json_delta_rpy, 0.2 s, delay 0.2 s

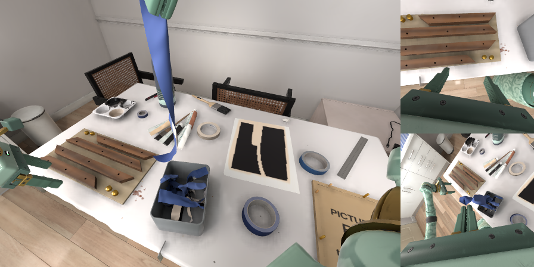R 379 -103 1257, 48 32 -82, 9 -94 -32, 1. L 593 204 887, 14 -38 -91, -94 -35 0, 80. Base. Head -29 44. Camera 184 -39 1271, 63 -35 -69, -48 -88 0

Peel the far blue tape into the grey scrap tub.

{"right": {"grip": 0.00}}
